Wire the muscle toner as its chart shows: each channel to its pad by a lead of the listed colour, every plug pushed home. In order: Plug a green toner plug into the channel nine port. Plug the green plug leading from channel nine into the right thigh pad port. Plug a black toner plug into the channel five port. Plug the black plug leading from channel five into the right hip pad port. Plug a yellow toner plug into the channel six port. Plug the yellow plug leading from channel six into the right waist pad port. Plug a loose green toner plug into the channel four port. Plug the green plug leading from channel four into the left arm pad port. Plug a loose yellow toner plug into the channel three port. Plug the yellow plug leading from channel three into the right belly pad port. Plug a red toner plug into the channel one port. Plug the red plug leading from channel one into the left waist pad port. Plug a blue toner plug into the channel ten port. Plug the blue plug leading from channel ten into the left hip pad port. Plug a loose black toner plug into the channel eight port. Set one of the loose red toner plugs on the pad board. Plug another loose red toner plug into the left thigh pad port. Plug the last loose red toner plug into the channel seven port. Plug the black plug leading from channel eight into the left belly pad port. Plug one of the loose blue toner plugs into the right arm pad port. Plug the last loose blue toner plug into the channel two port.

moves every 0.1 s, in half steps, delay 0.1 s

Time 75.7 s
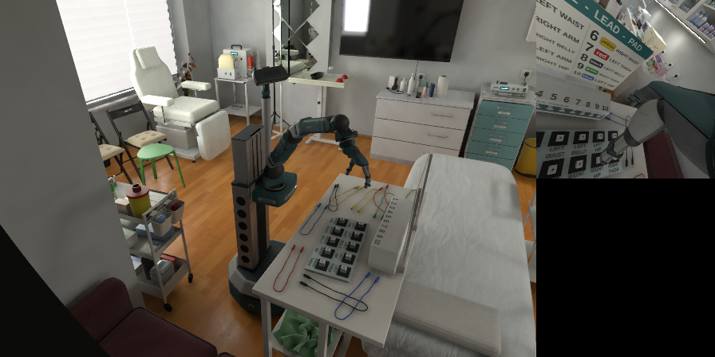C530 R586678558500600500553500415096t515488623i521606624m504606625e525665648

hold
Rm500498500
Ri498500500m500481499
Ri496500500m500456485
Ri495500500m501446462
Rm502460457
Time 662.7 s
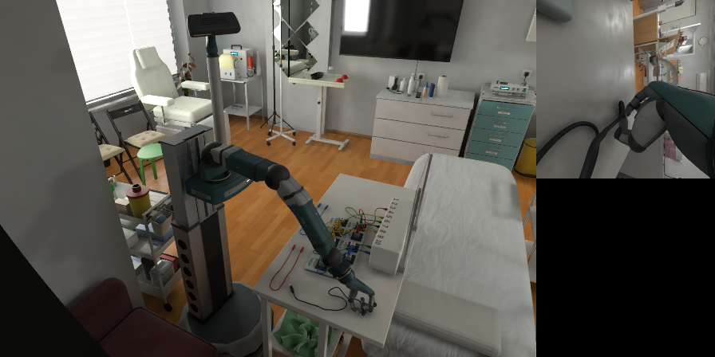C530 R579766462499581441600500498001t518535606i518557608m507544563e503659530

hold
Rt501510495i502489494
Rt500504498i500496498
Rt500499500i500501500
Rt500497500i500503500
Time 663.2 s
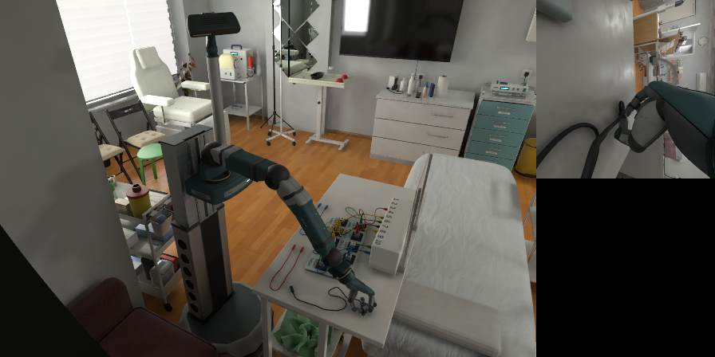C530 R579766462499581441600500498001t518534606i518557609m507544563e503659530

Rt500494501i499506500
Rt500493501i499508499m500499505
Rt500496500m500500506
Rm500500506
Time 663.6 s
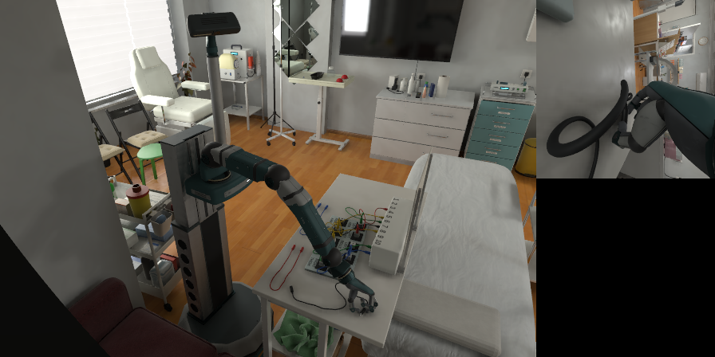C530 R579766462498581442600501498012t518527607i517565607m507544567e503659530

R500498500t500501499m500500507
R500486500t500503499i500497499m500500505
R500472500503502499500t500505499i501495499m500500499
R500470500513510498500t500504499
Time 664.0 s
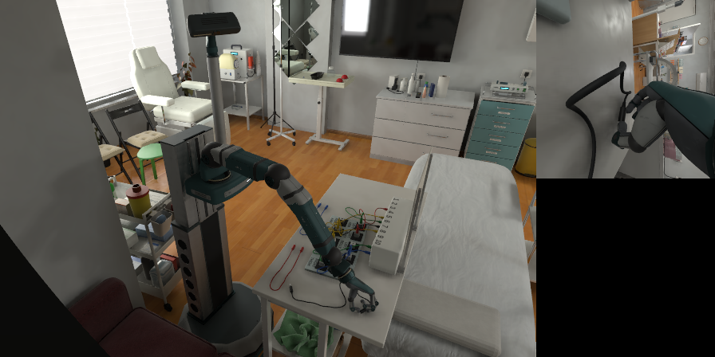C530 R579763462498581442600500497008t518530606i518564607m507544573e503656530

R499478502520516498500t500499500i500500501m500500501
R501484503519516499500t500498501
R501492503516512500500
R500496500510508499500i500501500
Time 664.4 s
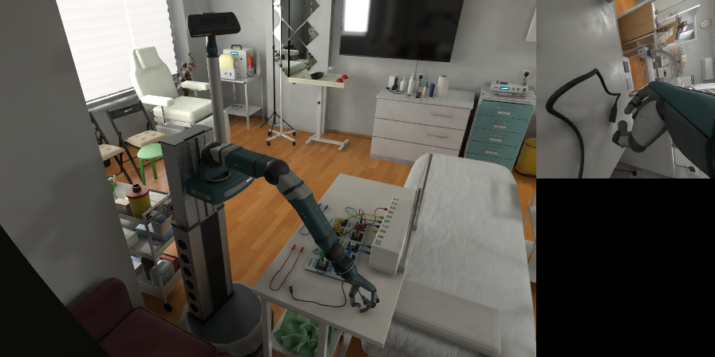C530 R579760463494588454599500487008t518530606i518563608m507544573e503653530

R500498500
hold
hold
hold
R503502499510512494500t500502500i500499500
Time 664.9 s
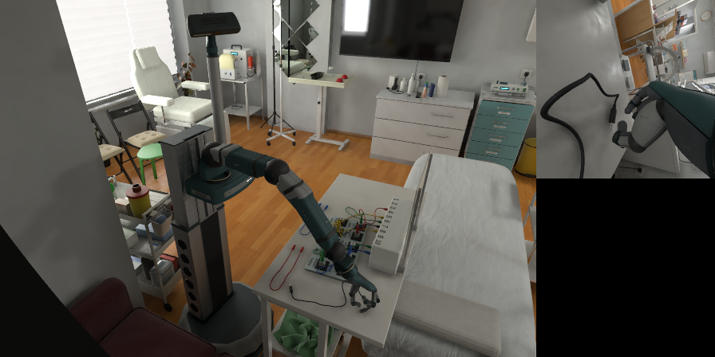C530 R579760463493589455599500486009t518530606i518564608m507544574e503653530

R504502500520526486500m500500499
R504504500529538478500m499500500
R506506501534548473500t500500499m500500501
R508508502538552471500t500499500m500500501
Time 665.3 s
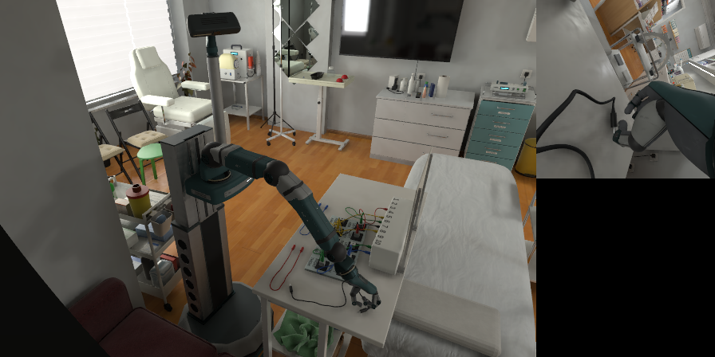C530 R580761464498597475591491459007t518531606i518563608m506544574e502655529

R508508502539552469500
R508506502538552471500
R508506502538552471500
R507508504535550472500
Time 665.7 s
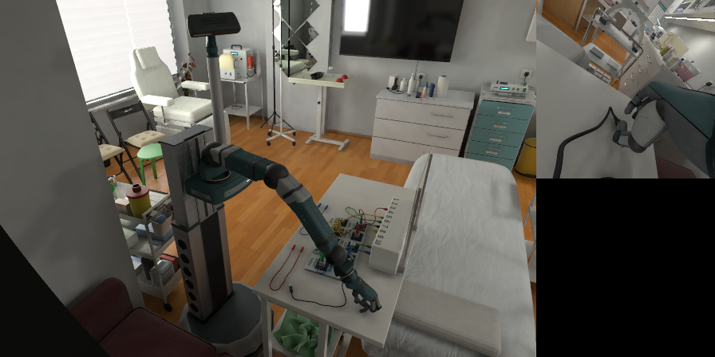C530 R583763466515599501566491426008t518530606i518563608m506544574e502657528

R505508503534548473500
R505510503527538477500
R504514500519528483500
R502522501512516491500
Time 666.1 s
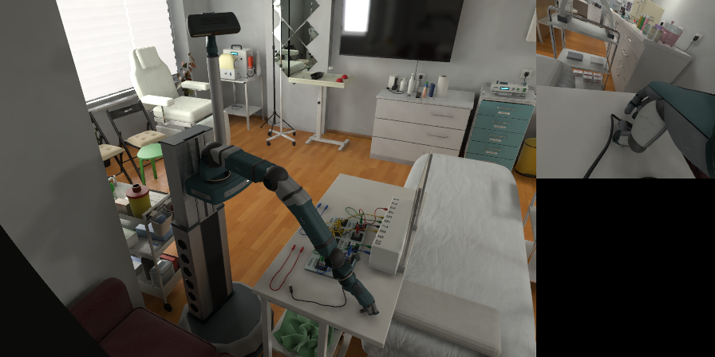C530 R585765467534593514541499409008t518530606i518563608m506544574e502660528

R500526500t500505500i500495500
R500516500
Ri501495500
R500508500500500500500i500495500
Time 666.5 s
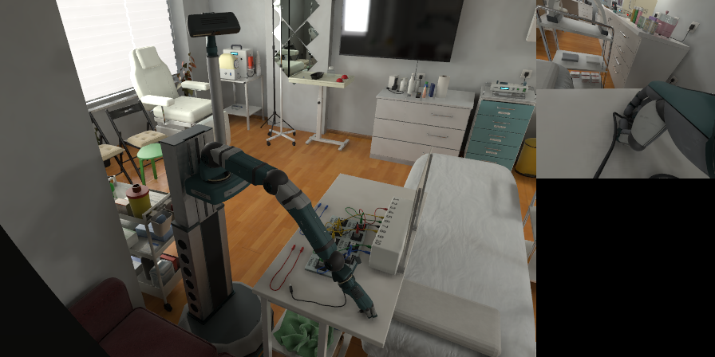C530 R585768467535592515538500408001t518534606i518559608m506544574e502663528

Ri500495500
Rt499497500i500496500
Ri500496500
Rt499500500i500500499
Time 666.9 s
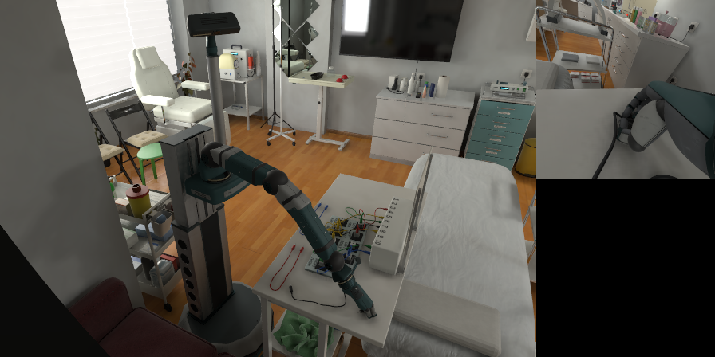C530 R585768467536592515538500407000t518534606i519553607m506544574e502664528

Rt500501500i500501500m500500498
Ri500501500
R499506502499498502500m500500498
R499504502494488510500m500500498
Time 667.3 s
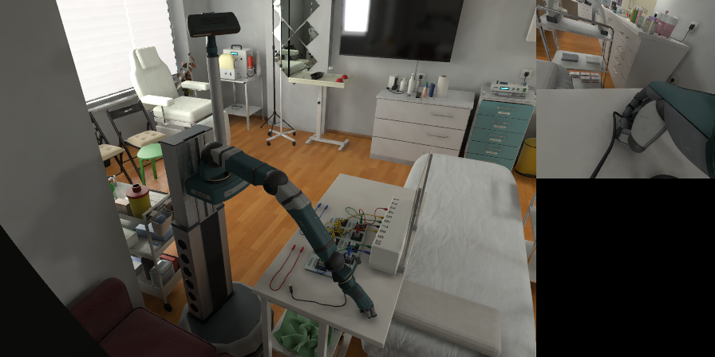C530 R585768467535592515538500408000t518535605i519554607m507544572e502664528

R499504502491476520500
R500502500488468525500
R502502501485464526500
R502502501482464524500
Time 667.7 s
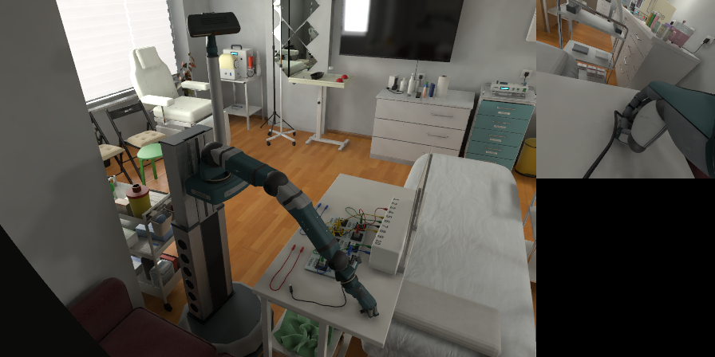C530 R585768467517598512557500418000t519535605i519554607m507544570e502666528

R502502501483464522500
R502502501481462521500
R502502501479462520500
R501502503478462517500t499501500
